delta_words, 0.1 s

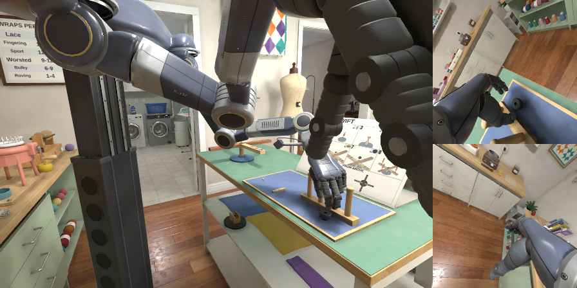R 91 42 108, 2 100 1, 15 0 -99, 96, tips 15 -12 123, 21 106 124, 4 106 125, -13 107 122, -28 104 102. L 306 302 550, 18 98 -1, 3 0 100, 53, tips 15 -12 125, 24 -80 126, 6 -81 125, -10 -40 66, -21 -39 59. Base. Camera 375, -1 22 98, 100 4 0

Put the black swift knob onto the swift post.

R right 0 tipaway 0 L right 1 down 6 tipaway 0 open 1t500500500i500500500m500500500r501500500l500500500 B500500500
